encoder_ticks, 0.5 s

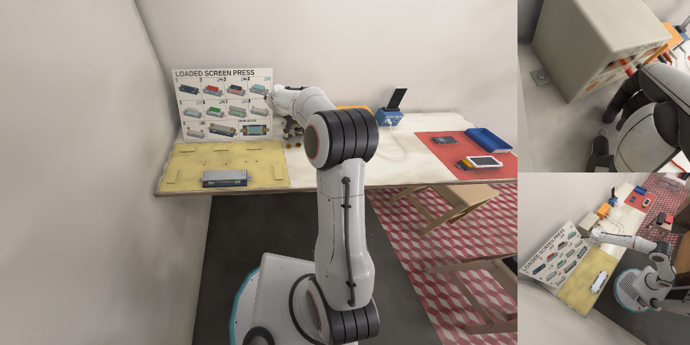R joints -20 34 80 -60 68 70, 751 122 -2, 0 0 -100, 66 -75 0, 10, tips 25 44 155, 25 90 156, 9 61 106, -14 57 94, -30 55 85. Torso joints 387. Base. Camera 17 171 588, 62 12 -78, 18 -98 0
1826,2432,2959,1364,2824,2840,10,25,44,155,25,90,156,9,61,106,-14,57,94,-30,55,85,387,0,0,2048

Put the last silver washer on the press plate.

1826,2434,2961,1364,2821,2844,3,25,49,155,25,85,157,9,61,106,-14,57,94,-30,55,85,387,0,0,2048
